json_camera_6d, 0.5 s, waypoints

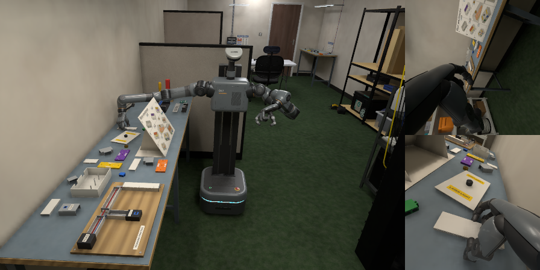R -590 -45 1984, 26 88 41, -20 46 -86, 19, tips 17 22 107, 26 72 109, 6 44 71, -13 40 63. L 381 -60 1537, -9 96 -25, 99 12 10, 35, tips 17 -11 112, 27 -82 114, 6 -44 75, -13 -40 67. Base. Camera 1626, 2 -91 -42
{"right": {"position": [-0.590, -0.045, 1.984], "rotation": [0.943, -0.143, -0.299, -0.204, 0.460, -0.864], "gripper": 0.019, "thumb": [0.017, 0.022, 0.107], "index": [0.026, 0.072, 0.109], "middle": [0.006, 0.044, 0.071], "ring": [-0.013, 0.040, 0.063]}, "left": {"position": [0.381, -0.060, 1.537], "rotation": [-0.126, 0.236, 0.964, 0.988, 0.119, 0.100], "gripper": 0.035, "thumb": [0.017, -0.011, 0.112], "index": [0.027, -0.082, 0.114], "middle": [0.006, -0.044, 0.075], "ring": [-0.013, -0.040, 0.067]}, "base": [0.000, 0.000, 0.000]}

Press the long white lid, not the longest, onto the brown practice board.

{"right": {"position": [-0.587, -0.063, 1.969], "rotation": [0.943, -0.133, -0.304, -0.213, 0.460, -0.862], "gripper": 0.005, "thumb": [0.019, 0.037, 0.102], "index": [0.025, 0.055, 0.102], "middle": [0.006, 0.044, 0.065], "ring": [-0.013, 0.041, 0.057]}, "left": {"position": [0.381, -0.060, 1.537], "rotation": [-0.126, 0.236, 0.964, 0.988, 0.118, 0.100], "gripper": 0.035, "thumb": [0.017, -0.011, 0.112], "index": [0.027, -0.082, 0.114], "middle": [0.006, -0.044, 0.076], "ring": [-0.013, -0.040, 0.067]}, "base": [0.000, 0.000, 0.000]}
